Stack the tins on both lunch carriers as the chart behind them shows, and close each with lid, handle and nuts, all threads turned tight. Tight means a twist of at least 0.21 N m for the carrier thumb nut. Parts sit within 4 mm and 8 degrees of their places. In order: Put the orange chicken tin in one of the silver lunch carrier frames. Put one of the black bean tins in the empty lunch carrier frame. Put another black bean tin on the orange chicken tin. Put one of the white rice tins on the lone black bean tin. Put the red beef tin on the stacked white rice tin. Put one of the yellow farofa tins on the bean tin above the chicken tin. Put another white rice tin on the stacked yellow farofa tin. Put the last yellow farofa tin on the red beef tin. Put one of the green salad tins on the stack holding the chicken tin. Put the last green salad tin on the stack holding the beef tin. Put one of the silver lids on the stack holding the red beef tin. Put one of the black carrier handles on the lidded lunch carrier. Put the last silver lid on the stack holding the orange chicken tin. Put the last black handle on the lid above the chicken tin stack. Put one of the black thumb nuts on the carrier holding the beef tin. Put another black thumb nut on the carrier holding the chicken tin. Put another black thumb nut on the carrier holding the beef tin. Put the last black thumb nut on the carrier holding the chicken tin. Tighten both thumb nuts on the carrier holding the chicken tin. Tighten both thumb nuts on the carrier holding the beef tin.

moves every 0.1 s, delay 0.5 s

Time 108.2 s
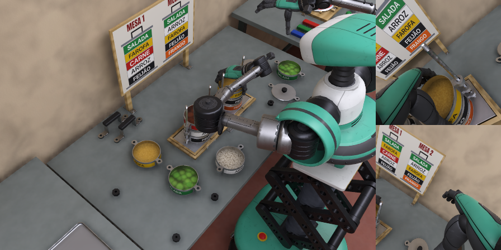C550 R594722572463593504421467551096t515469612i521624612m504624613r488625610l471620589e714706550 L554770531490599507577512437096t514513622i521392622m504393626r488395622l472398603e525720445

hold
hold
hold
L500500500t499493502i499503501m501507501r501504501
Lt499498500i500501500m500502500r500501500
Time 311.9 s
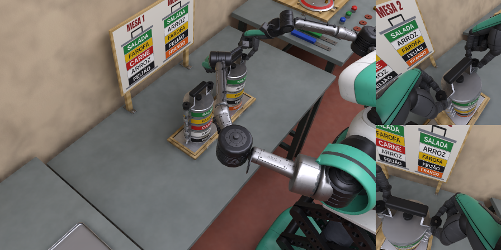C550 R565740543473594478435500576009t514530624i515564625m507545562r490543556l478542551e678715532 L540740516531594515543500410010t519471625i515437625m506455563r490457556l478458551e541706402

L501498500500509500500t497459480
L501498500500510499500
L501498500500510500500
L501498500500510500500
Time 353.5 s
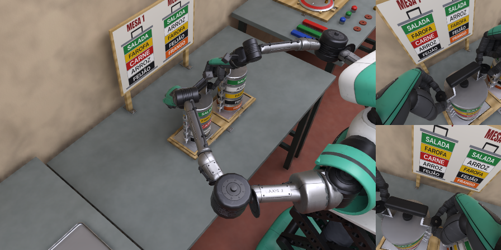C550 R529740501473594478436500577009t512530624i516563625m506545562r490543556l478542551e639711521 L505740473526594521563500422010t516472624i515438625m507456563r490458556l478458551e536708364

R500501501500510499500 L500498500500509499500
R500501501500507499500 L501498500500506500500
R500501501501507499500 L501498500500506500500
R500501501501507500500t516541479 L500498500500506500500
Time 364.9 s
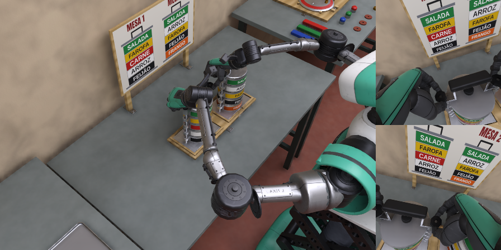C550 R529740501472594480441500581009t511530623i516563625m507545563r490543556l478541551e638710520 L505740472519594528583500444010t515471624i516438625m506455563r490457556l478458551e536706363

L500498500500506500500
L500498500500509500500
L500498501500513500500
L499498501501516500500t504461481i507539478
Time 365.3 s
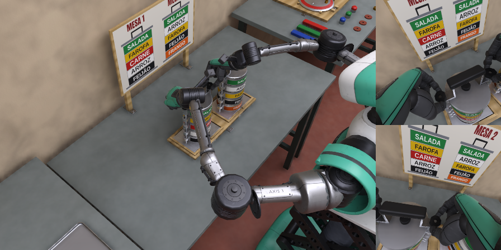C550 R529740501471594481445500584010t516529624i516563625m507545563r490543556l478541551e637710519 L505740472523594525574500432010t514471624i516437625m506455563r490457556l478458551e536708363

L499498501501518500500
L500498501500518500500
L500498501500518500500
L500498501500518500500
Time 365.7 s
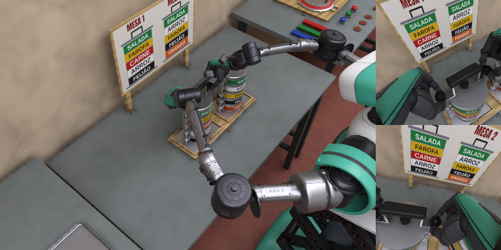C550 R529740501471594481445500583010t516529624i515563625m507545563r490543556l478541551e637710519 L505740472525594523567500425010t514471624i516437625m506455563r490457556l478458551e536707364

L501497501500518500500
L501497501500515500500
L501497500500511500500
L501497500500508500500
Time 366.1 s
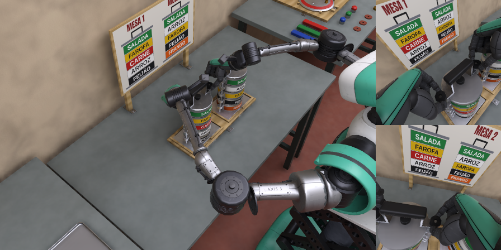C550 R529740501471594481445500583010t516529624i515563625m507545563r490543556l478541551e637710519 L505740473530594516547500412010t516471624i515437625m506455563r490457556l478458551e535709367

L501497500500507500500
L501497500500506500500
L501497500500506500500
L501497500500506500500t500461481e500496508
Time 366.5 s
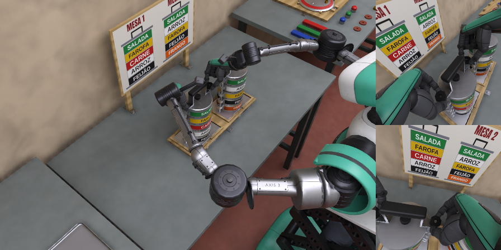C550 R529740501471594481445500583010t516529624i515563625m507545563r490543556l478541551e637710519 L505740473533594509527500404010t516471624i515437625m506455563r490457556l478458551e535711373

L501497500500507500500
Rt512539481i508464481 L501497500500507500500
L501497500500507500500
L501497500500506500500
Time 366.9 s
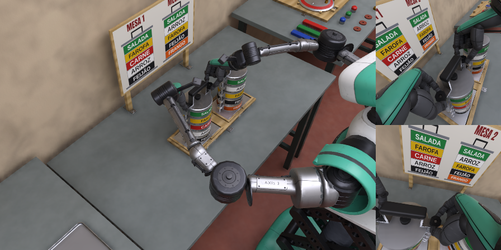C550 R529740501471594481445500583010t516529624i515563625m507545563r490543556l478541551e637710519 L505740473534594507519500402010t517471624i515437625m506455563r490457556l478458551e535711376

L501497500500506500500
L501497500500505500500
hold
hold
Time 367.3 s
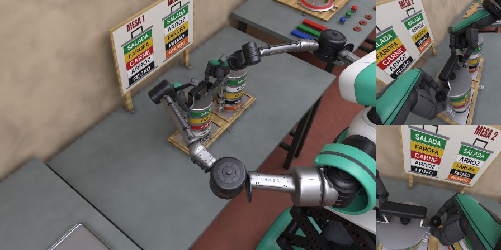C550 R529740501471594481445500583010t516529624i515563625m507545563r490543556l478541551e637710519 L505740473534594504511500401010t516471624i515437625m506455563r490457556l478458551e535711379

R500500499500505500500
R500500499500509500500
R500500499500511500500
R500500499500511499500
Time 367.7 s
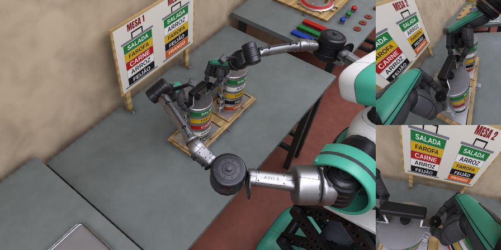C550 R529740501471594481445500584010t516529624i515563625m507545563r490543556l478541551e637710519 L505740473534594502504500400010t516471624i515437625m506455563r490457556l478458551e535711382

R500500499500511499500
R500500499500511500500
R501500499500511500500
R501500500500511500500
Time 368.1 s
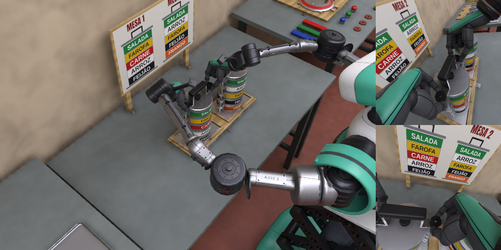C550 R529740501470594483449500586010t515529624i515563625m507545563r490543556l478541551e636709518 L505740473534594502504500400010t516471624i515437625m506455563r490457556l478458551e536711382

R501501500500511500500t518539481 Lt499461481
R500501500500511500500
R501501500500512500500
R501499500500499500500 L501499500500500500500
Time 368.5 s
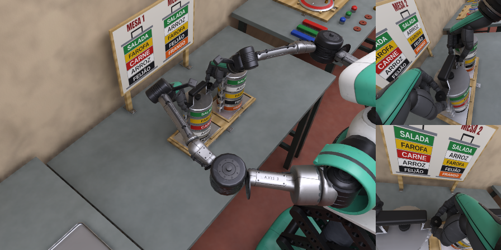C550 R529740500468594487463500593009t512529623i516563625m507545563r490543556l478541551e633709516 L505740473534594502504500400010t516471624i515437625m506455563r490457556l478458551e535711382

hold
hold
hold
hold
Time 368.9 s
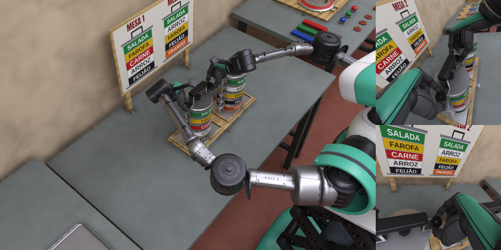C550 R529740500467594491475500597009t510530623i517563625m507545563r490543556l478541551e630709514 L505740473534594502504500400010t516471624i515437625m506455563r490457556l478458551e536711382

R500500500500505500500
R501500500500509500500
R501500500500511500500
R501500500500511500500
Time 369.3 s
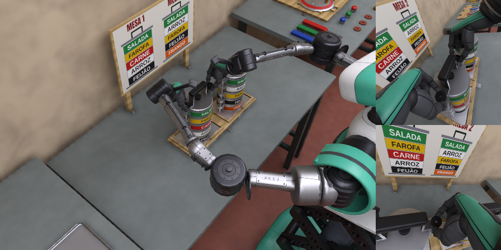C550 R529740500467594490471500596009t511530623i516563625m507545563r490543556l478541551e631709514 L505740473534594502505500400010t516471624i515437625m506455563r490457556l478458551e535711381

R501500500500508500500
Rt521538481i507463480
Lt498461481
hold
hold
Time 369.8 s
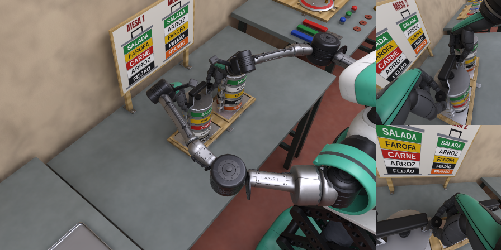C550 R529740500466594492479500598009t510530623i517563625m507545563r490543556l478541551e629709513 L505740473534594502505500400010t516471624i515437625m506455563r490457556l478458551e535711381

R500500501501493500500 Lt498479493i504521492
R500499502501484500500 Lt501500500i500501500
R500499502500480501500e517501515 Lt500501500i500499500
R500499502500481501500 L501499500500498500500t500501500i500499500
R500499501500487501500 L500500499500485500500t499501500i500498500
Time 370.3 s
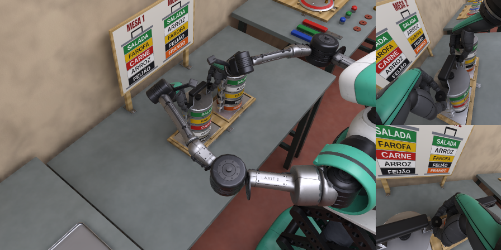C550 R529740500466594494484501599009t509530623i517563625m507545563r490543556l478541551e628709512 L505740473534594502505500400010t516471624i515437625m506455563r490457556l478458551e535711381

L500500498500471500500t500501500i500498500
R499499500500500500500i508464481 L500500496500462500500t500505499i500494500m500500503r500502503l501502502
L501500496500460499500m500500506r500501503l500501503
L502501497500460499500t500503500m500500506r500502506l501502505e503488473
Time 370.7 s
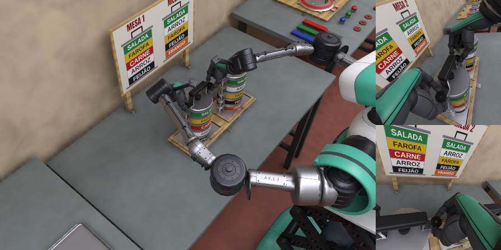C550 R529740500468594488466500594010t512529623i516563625m507545563r490543556l478541551e632709515 L505740473534594502505501400013t517474625i515436625m506455563r490457556l478458551e535711382

L502501498500460499500t500499500m500500506r500500504l500500504
L502500499500461500500m500500502r500500502l500500502
L502500499500464500500m500500502r500500502l500500502
L501499500500476500500t499499500m500500502r500500502
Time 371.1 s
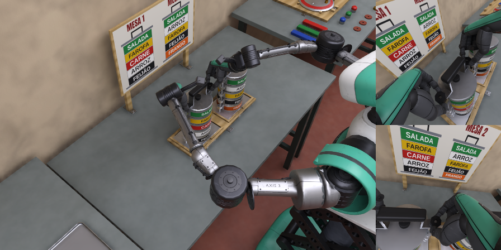C550 R529740500469594484455500589010t515529624i515563625m507545563r490543556l478541551e635710518 L505740473531594513537500407018t516477625i515433625m506455564r490457557l478459552e535711370

Lr500500502
L499500500m500500502r500500502l501500501
hold
Lr500501501l501500501
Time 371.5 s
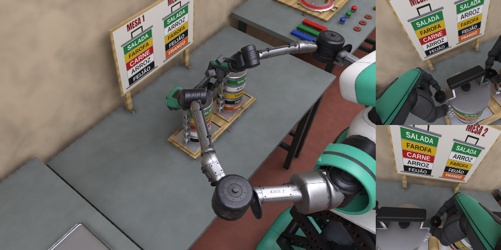C550 R529740500469594485455500589010t515529624i515563625m507545563r490543556l478541551e635710517 L506740472520594528580500440021t516478624i515429625m506456571r490459562l478460557e536706362

Lm500501501r500501501l500501501
hold
L500501500m500500501
hold
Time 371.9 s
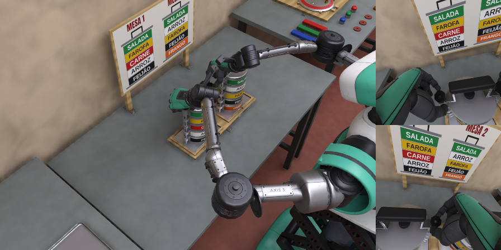C550 R529740500469594485455500589010t515529624i515563625m507545563r490543556l478541551e635710517 L506740472514594532591501458020t515478624i515429625m506456573r490459565l478460558e536705363

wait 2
L499500499t500498500i499503500
L498499499500499499500t500495500i499505500
Li500505500
Lt500496500i500506500
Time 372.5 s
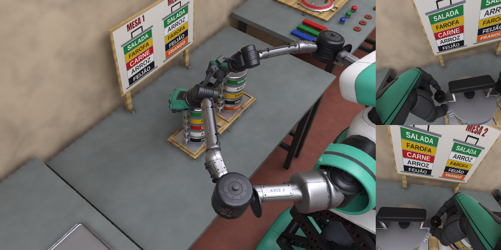C550 R529740500469594485455500589010t515529624i515563625m507545563r490543556l478541551e635710517 L506740472514594531591501458020t515478624i515429625m506456575r490460566l478461560e536706363

Lt500501500i501506500
Lt500499500i500502500
Lt502483496i503516495m500500498r500500499l501499499
Lt503468488i505529487m500500497r500500497l501500497
Lt505460481i507538479m500500497l501500497
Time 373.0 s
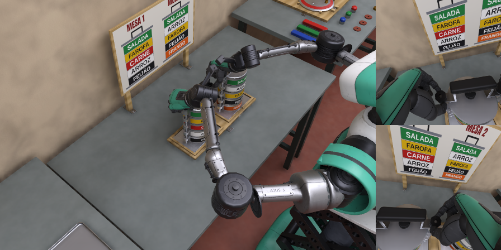C550 R529740500469594485455500589010t515529624i515563625m507545563r490543556l478541551e635710517 L505740472515594532591500458014t515474624i515433626m507456575r490460566l478461560e536706363

L500500500500501500500m500500497r500500497l501500497
L499499501500507501500t506460481i507538479m500500497r500500497l501499497
L499499501500513501500t506461481m500500497
L499499501500517500500m500500497r500500497l500500498
L499499500500517500500m500500497l500500498
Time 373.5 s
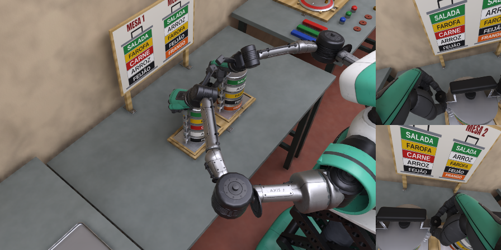C550 R529740500469594485455500589010t515529624i515563625m507545563r490543556l478541551e635710517 L505740472515594532591500458011t515472624i516437625m507456573r490460565l479461558e536706363

L499499501500518500500m500500497r500499497l500500498
L500499501501518500500
L500499502501518499500t501461481m500500497r500499498l500499499e499501505
L501499502500516499500
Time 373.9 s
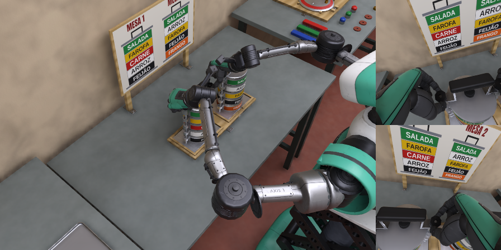C550 R529740500469594485455500589010t515529624i515563625m507545563r490543556l478541551e635710517 L505740472516594530588500453010t515471624i515437625m507456570r490460561l479460555e536706363

L502498502500511500500
L502498501t497460481i508537480m500499499r499499499l500499499
hold
hold
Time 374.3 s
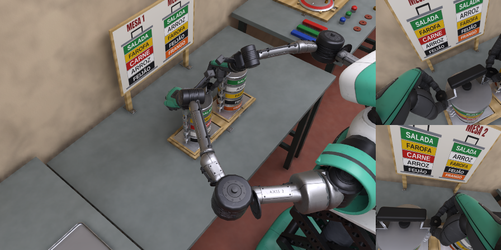C550 R529740500469594485455500589010t515529624i515563625m507545563r490543556l478541551e635710517 L505740472523594525572500431009t520471624i515437625m507456566r490459558l479460552e536708363

L502498501500505499500t496461480r500499499
L502498501500509499500
L502498502500511500500
L502498502499511500500t495461480i508538479r500499500
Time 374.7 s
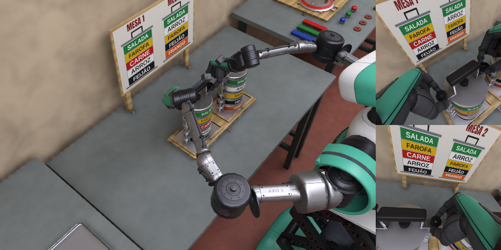C550 R529740500469594485455500589010t515529624i515563625m507545563r490543556l478541551e635710518 L505741472527594521561501421009t522471624i515438625m507456563r490459557l478459551e536708364

L502498501499511499500
L502498501500511499500
L501498501500511500500
L502498501500511500500t495461481
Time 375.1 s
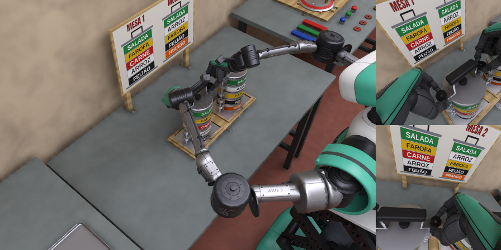C550 R529740500469594485455500589010t515529624i515563625m507545563r490543556l478541551e635710518 L505741472528594520556500417010t521471624i515437625m507455563r490457556l478458551e536709365

L502498501500511500500
L502498501500511499500
L501498501500511499500
L501498501500510500500t494461480
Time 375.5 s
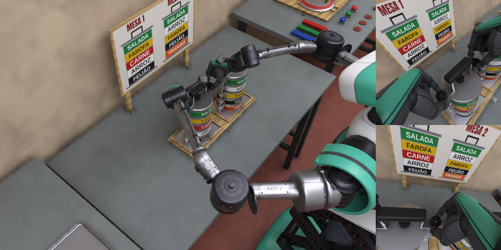C550 R529740500469594485455500589010t515529624i515563625m507545563r490543556l478541551e635710518 L505741472531594516545500411010t520471624i515437625m507455563r490457556l478458551e535710368

L502498501500508500500
L502498500500506500500
L501498500499505499500
L501498500499504500500
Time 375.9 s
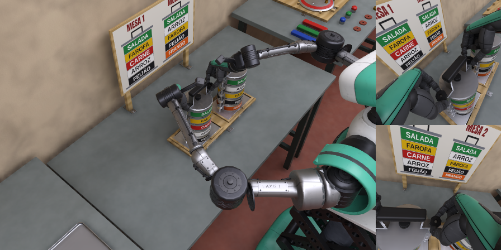C550 R529740500469594485455500589010t515529624i515563625m507545563r490543556l478541551e635710518 L505741472533594511531500405010t520471624i515437625m507455563r490457556l478458551e535711371

L501498500500504500500t494461480i508539478
L501498500500505500500
L501499500500507500500e500497509
L500499501499509500500
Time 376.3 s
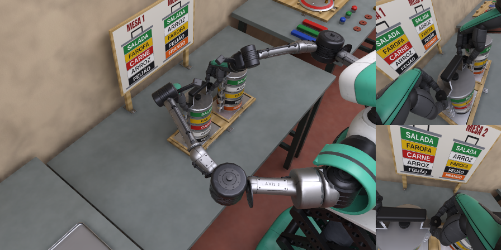C550 R529740500469594485455500589010t515529624i515563625m507545563r490543556l478541551e635710518 L505741472533594508522501402010t519471624i515437625m507455563r490457556l478458551e535711375

L500499500499508500500
R500500500500500500500 L500499500501498500500
L501500499501495500500t493461480
hold
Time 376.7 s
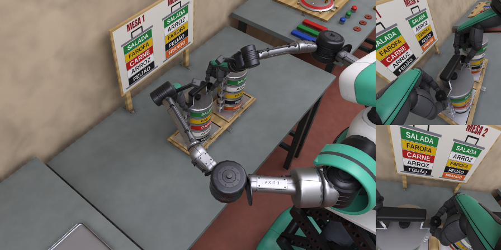C550 R529740500469594485455500589010t515529624i515563625m507545563r490543556l478541551e635710518 L505741473534594506517500401010t518471624i515437625m507455563r490457556l478458551e535711376

hold
hold
R500499500 L499499500t497474490i505528488
Lt498493498i501507498
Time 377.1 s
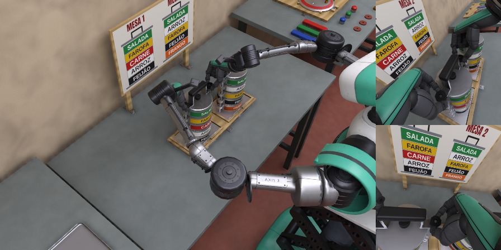C550 R529740500469594484454500589010t516529624i515563625m507545563r490543556l478541551e635710518 L505740473534594506514501401010t517471624i515437625m507455563r490457556l478458551e535711379

Lt500501500i500499500
Li500498500
Lt498501500i500498500
Lt499501500i500498500
Lt499507499i500494500m500501503r500501502l500501501
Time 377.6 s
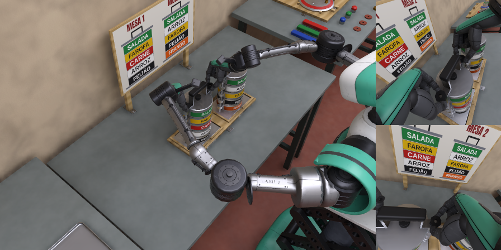C550 R530740500469594484454500589010t516529624i515563625m507545563r490543556l478541551e635710518 L505741473534594506515501401011t517472624i516437625m507455563r490457556l478458551e535711377

Lt498506499m500501507r500500504l501503503
Lt499503500i500497500m500502507r500501505l501502505
Lm499500506r500501503
Lt500498500m499500505r500503504l500500502
Lm500500502r500502504l500500502
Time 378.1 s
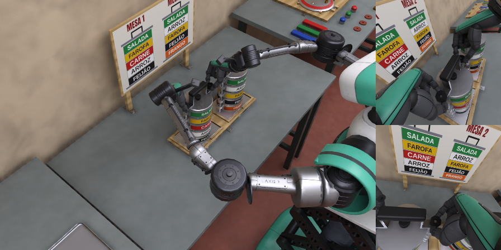C550 R530740500469594484454500589010t516529624i515563625m507545563r490543556l478541551e635710518 L505740472534594506515501401015t517474625i515434625m507455563r490457556l478458551e535711377

L500500500500496500500t499499500m500500502
L500499499499483500500r500500502l500500502
L500498498499470500500r500500502
L501498497500463500500l501500502
